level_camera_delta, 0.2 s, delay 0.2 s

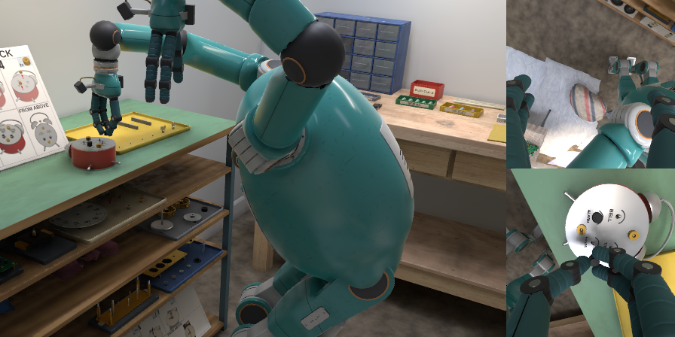R -344 464 1447, -1 100 0, -73 -1 69, 1, tips 0 -9 145, 12 10 147, -12 9 147. L -130 231 991, 0 100 0, 11 0 99, 126, tips 0 75 145, 12 -74 147, -12 -74 147. Base. Camera 559, 2 36 93, 100 -6 0

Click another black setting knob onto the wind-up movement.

R491508491500500500499t500504499i500497499m500498499 L500500500 B500500500
